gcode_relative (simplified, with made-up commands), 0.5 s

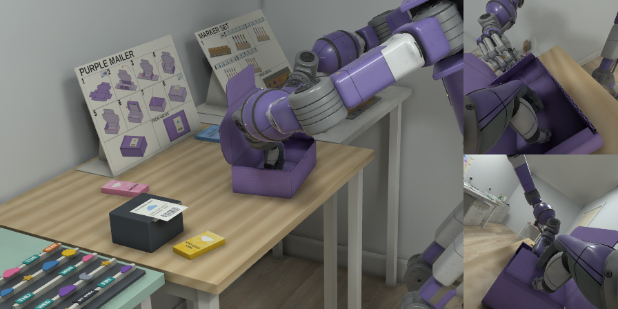R 433 -53 884, 7 49 -87, 12 86 50, 23, tips 15 27 125, 21 65 125, 4 67 125, -12 67 121. L 449 81 797, 1 1 -100, 9 100 1, 40, tips 15 -18 124, 21 -72 124, 4 -75 125, -12 -76 121. Base. Camera 42 1823 1548, 26 -90 -36, -96 -26 -5

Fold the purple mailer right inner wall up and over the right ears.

T1 G91 G1 X0.6 Y-2.7 Z-6.0 A-2.5 B0.3 C0.1 S54.9
T1 M100 (thumb) -0.8 -11.4 0.0
T1 M100 (index) 0.2 19.3 -2.3
T1 M100 (middle) 0.0 12.3 0.0
T1 M100 (ring) 0.0 11.5 0.0
T2 G91 G1 X0.0 Y0.0 Z0.0 A0.0 B0.0 C0.0 S41.5
